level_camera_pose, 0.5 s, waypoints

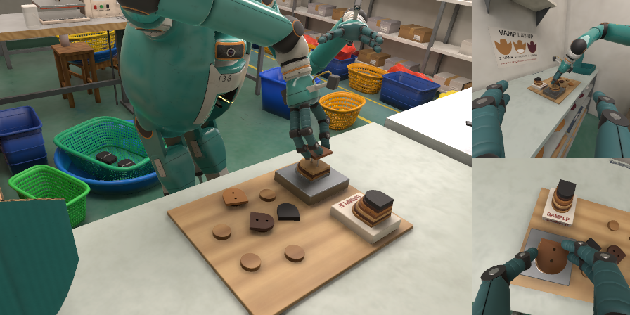R 189 378 674, 34 85 -41, -61 -13 -78, 41, tips 0 -29 146, 12 23 146, -12 33 147. L 316 249 1018, -29 7 -95, -95 4 29, 126, tips 0 75 145, 12 -74 147, -12 -74 147. Base. Camera 482, 3 52 85, 100 -5 0
R547595418534585459439487422041t500500500i500500500m500500500 L579562504471507405405504529126t500500500i500500500m500500500 B500500500

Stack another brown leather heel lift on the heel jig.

R547595419534585459439487422026t500502500i500500499m500495499
